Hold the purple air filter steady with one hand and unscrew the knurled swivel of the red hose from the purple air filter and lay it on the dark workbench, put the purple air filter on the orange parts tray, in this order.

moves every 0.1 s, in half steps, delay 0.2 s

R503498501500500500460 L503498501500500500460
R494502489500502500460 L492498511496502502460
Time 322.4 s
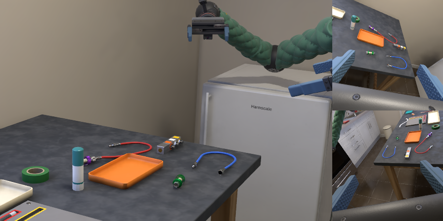C516 R536563705496529404400505506110e621599837 L567556509429537560556478580110e698619488

R483508468502504499460 L475502526492508506460
R471514450504506498460e445484486 L460506539487512509500
R463520438505508497460e431524459 L448510547481514512460
R459522431506508499461e423546443 L442512553480516513472
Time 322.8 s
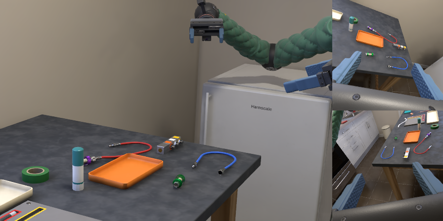C516 R532565699494531405401506508067e615597836 L561557514431538562561484578070e694618487

R457524421506510499500e417538440 L437512560478518514500
R451526415505512497500e415528436 L433512567476520515500
R449526411507512496500e413532428 L431510570474522516500
R449526411508512498500 L430512568474522516500
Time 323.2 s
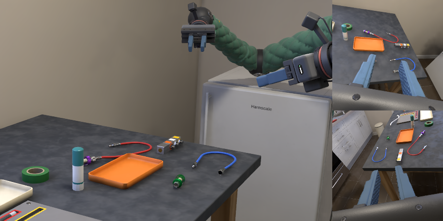C516 R523570684489535407401507514028e603603827 L549560525435541564570500571042e684617487

R449528411508514498500 L428514569475520517500e402506524
R449528411507514496500 L430512568475520517500e402506529
R450528413507514496500 L431512570474520516500e401502531
R449530411508514498500 L429510571474520516500
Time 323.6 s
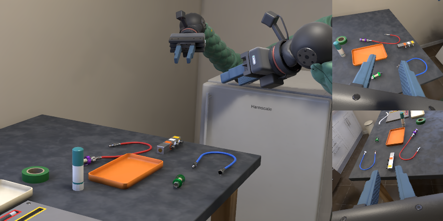C516 R512577665482540410403509523028e586608812 L533563539440546566579521557042e666617489

R448530410508514498500 L427512572474522516500
R447530412510514497500 L430512568474520516500
R447532412510516497500 L429512571474520516500
R447532412509516495500 L428512569475520517500
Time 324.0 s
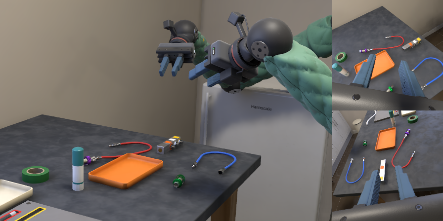C516 R501584646475545414406509532028e572614794 L518567553446552566584539539042e647616495

R448534414509516495500 L436510563476520515500e418494545
R448532414510518497500 L446508556480516513500
R449534416512518496500 L458506545485512510500
R448536414512518496500e453494402 L469504532489508508500
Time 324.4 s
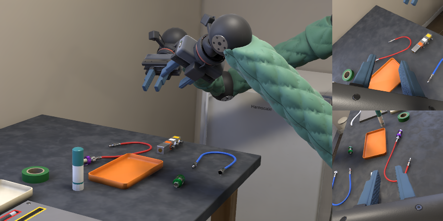C516 R489592628468552421410510543028e561617775 L503570566449558564583553518042e630613502

R447536417512520496500e456488403 L486500516
R446536418512522496500 L498496505
R447540420512522494500 L503494501500500500500
R447544424514524493500 L503496501
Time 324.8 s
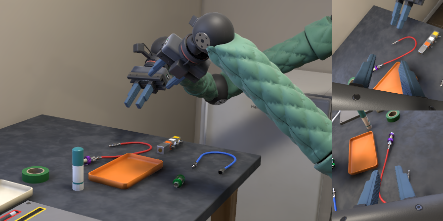C516 R477600610460560430417508555028e552616755 L497571572450560562581557511042e622612507

R444546428517526493500
R446548431517528493500
R454544443517528493500
R462540457517526493500
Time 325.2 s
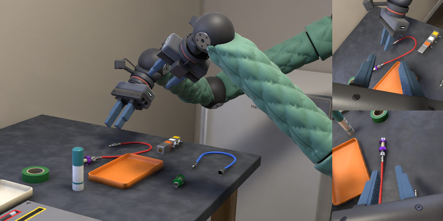C516 R464611592452570447430505571028e545613728 L497571572450560563581557511042e622612507

R474528475513520495500
R485518488508516498500
R494506497504508500500
hold
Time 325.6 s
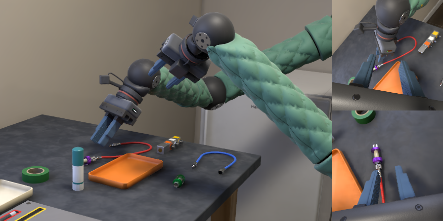C516 R457619585448576462441500581028e543610714 L497571572450560563581557511042e622612507

hold
hold
R503498501
hold
R504496503 L503494505
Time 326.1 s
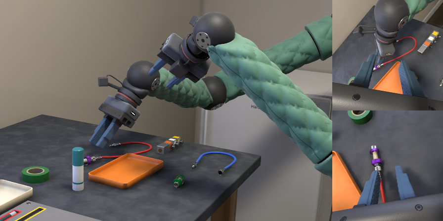C516 R457619584447577463442499582028e543610713 L497571572450560562581557511042e622612507

hold
L503494505
hold
hold
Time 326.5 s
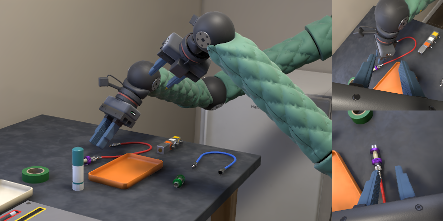C516 R457619585447577463442499582028e543610713 L497571572450560563581557511042e622612507

hold
R503496489
R506498477499498498500
R506506472499496498500
R502516478500494500500
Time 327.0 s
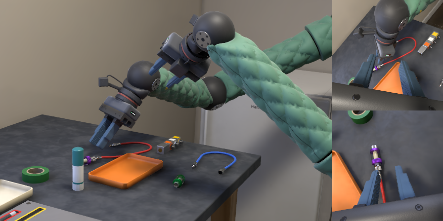C516 R458619583447577463442500581028e543610711 L497571572450560562581557511042e622612507

R496524488
R495526494498496501500
R496520497
R499512498
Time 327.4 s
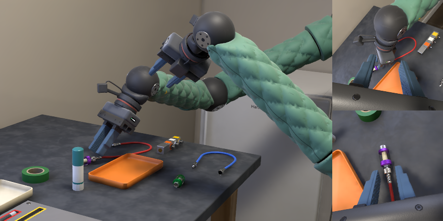C516 R458623579449577462440500580028e543610709 L497571572450560563581557511042e621612507

hold
hold
R501496502500500500472
hold
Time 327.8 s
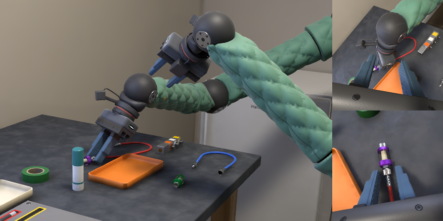C516 R457626578449577460439500579028e544611708 L497571572450560563581557511042e622611507

hold
hold
hold
hold
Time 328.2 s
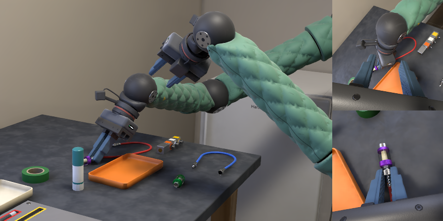C516 R457627578449577461439500579012e544611708 L497571572450560563581557511042e622611507

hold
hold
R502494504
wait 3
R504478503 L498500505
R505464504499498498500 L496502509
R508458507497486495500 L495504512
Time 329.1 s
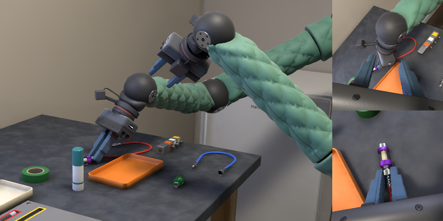C516 R457626578449577461439500579012e544611708 L497571572450560563581557511042e621612507

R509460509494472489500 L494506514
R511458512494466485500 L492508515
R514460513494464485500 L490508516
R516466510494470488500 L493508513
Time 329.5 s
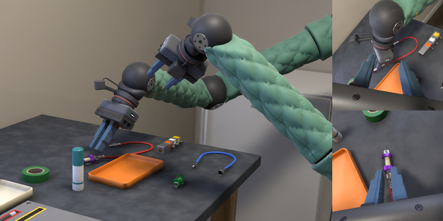C516 R458619579456578455431504573007e542608711 L496572574450560563581557510042e621612508

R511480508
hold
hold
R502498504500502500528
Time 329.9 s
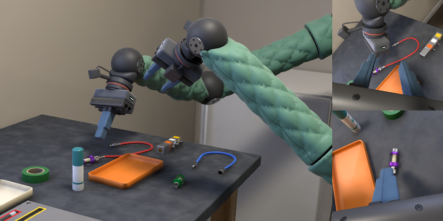C516 R460613580473579445419512557000e541605713 L494574576450560563581557511042e620613509

R501506502503508501500
R501516502506514503500
R501528497512524505500
R499538498514532506500
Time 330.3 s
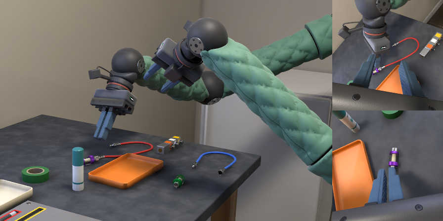C516 R460614580471580447421511561027e541605713 L494574576450560563581557511042e620613509

R498540496513530507500
R498540496512526505500
R497530499
R498518501503506501500
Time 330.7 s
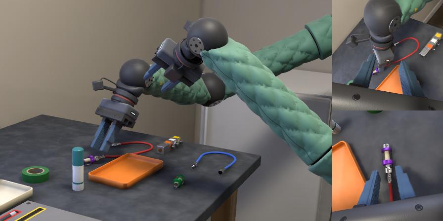C516 R460622580459582460434503575028e541606710 L494574576450560563581557511042e620613509

R500506504
R503498501 L502496504
hold
R501496502500500500472
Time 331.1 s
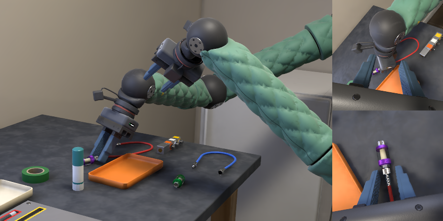C516 R459627579456583466439500579028e542607708 L494574576450560562581557511042e620613509

hold
hold
hold
R503496501
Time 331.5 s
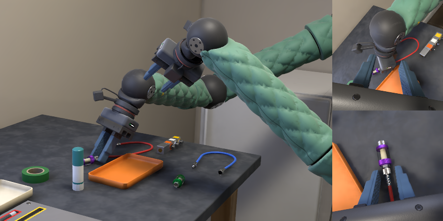C516 R459627579456583466439500579012e542607707 L494574576450560563581557511042e620613509

hold
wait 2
R502480504 L500498504
R505464504499498498500 L499500507
R506456508497486495500 L497502508
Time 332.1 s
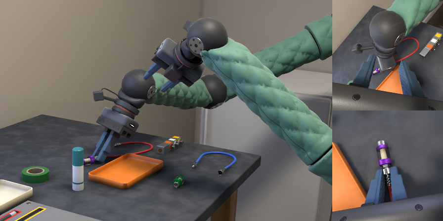C516 R459626579456583466439500579012e542607707 L494575576450560563581557511042e620613509

R509458509494472489500 L496504509
R510458511494466488500 L495506512
R513458511493466486500 L495506512500498500500
R516458514493466486500 L496504509
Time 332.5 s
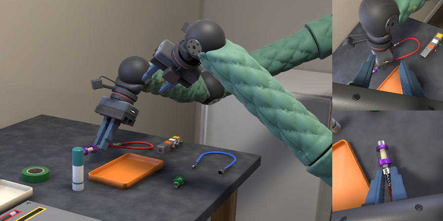C516 R460619580465584459429505570012e540604709 L493576577450560563581557511042e619613510

R519460515494464485500 L496502509
R523460517494464485500 L494504510
R524458519494466485500e496488488 L495504512
R525458523494466485500e496488488 L495504512
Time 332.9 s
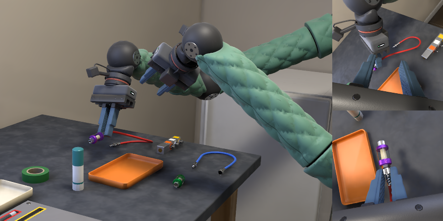C516 R464611583486585449415516550012e539601712 L491578579449560562581557511042e618614511

R528458524495466487500e495486487 L495504512
R530456527494466488500 L494504510498498501500
R533458528494466485500 L496504509
R536458531494464485500 L497504511
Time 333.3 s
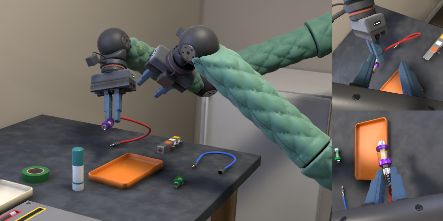C516 R470601588510583444407527523012e537598713 L489580581449560562581557511042e617615512

R536460531495466487500 L495506512
R536460531495468487500 L494506510
R534464530495472487500 L496504509
R529472525497478490500 L498500505
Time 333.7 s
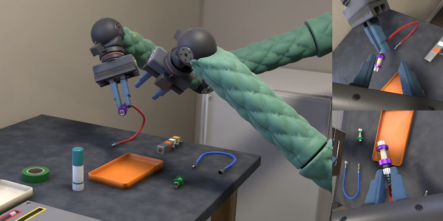C516 R477593594532578447407537499012e536595714 L488581583449560561581557512042e617616514

R521478518499484494500 L498498505500498500500
R513484511498492496500 L500498504
R505494504499498498500
R502498504
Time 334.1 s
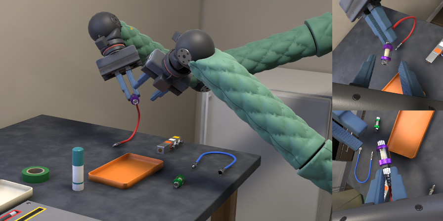C516 R481589597543575450410542487012e536594714 L487582583448560561581557512042e616616514

hold
hold
L491506514500500500494
L482518525
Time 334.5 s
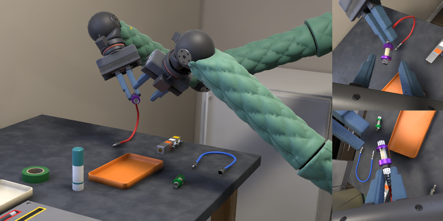C516 R481589597543575450410542487012e536594714 L487582583448560561581557512042e616616514

L476524535498500501500
L476524535
L483518524
L490510516
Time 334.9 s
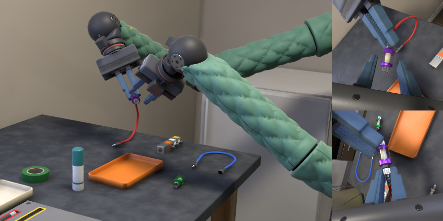C516 R481589597543575450410542487012e536594714 L482587589448560561581558512036e613617518

hold
L501498506
L502498504498500501464
hold
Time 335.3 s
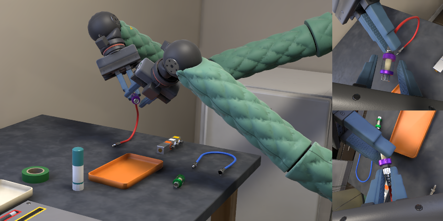C516 R481589597543575450410542487012e536594714 L481589591448560561581558512036e612618519

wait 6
L503496501
hold
hold
hold
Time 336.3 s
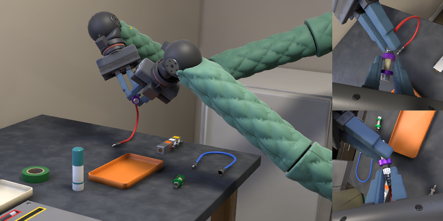C516 R481589597543575450410542487012e536594714 L481589591448560560581558512020e612618519

R502496504500500500510
R502496504500500500508
hold
hold
R505500502491506487500
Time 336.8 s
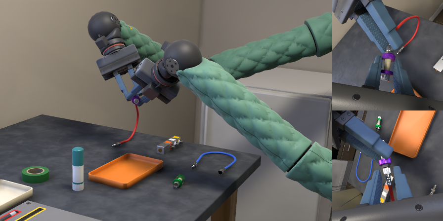C516 R481589597543575450410542487020e536594714 L481589591448560560581558512020e612618519

R511504503475516461500
R513506507477518431500
R510500506495512401500e521538433
R509490500510504386500e515516408
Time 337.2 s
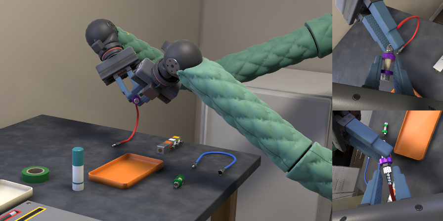C516 R483590598556556438424563488020e539603713 L481589591448561560581558512020e612618519

R509488500516498383500 L502496499
R508486503515496395500
R505488504512498419500 L504494503
R505492504507498449480 Le490506515
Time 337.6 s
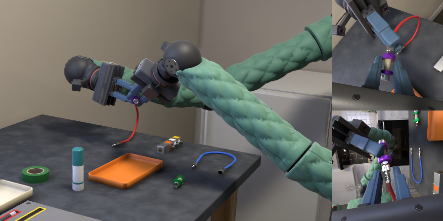C516 R483588598580504441494600498020e544609700 L481589591448560560581558512020e612618519

R502494504503500476500
hold
L501496502
hold
